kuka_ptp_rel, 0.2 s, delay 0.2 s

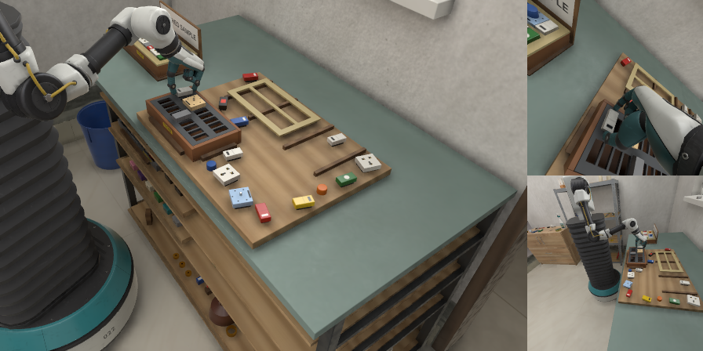R joints -2 16 107 6 -78 25, 410 -328 85, -12 7 -99, 93 -34 -14, 31, tips 15 15 124, 15 78 125, 6 45 63, -10 42 56, -22 42 51. Torso joints 438. Base. Camera -371 -1087 743, 63 39 -67, 56 -83 4

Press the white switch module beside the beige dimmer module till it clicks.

PTP_REL {A1 0.26, A2 0.45, A3 1.11, A4 -0.31, A5 0.21, A6 0.34}
GRIP(31.6)
SET_middle({middle_x 0.0, middle_y -1.0, middle_z 4.3})
SET_ring({ring_x 0.1, ring_y -0.1, ring_z 2.8})
SET_little({little_x 0.1, little_y -2.0, little_z 2.0})
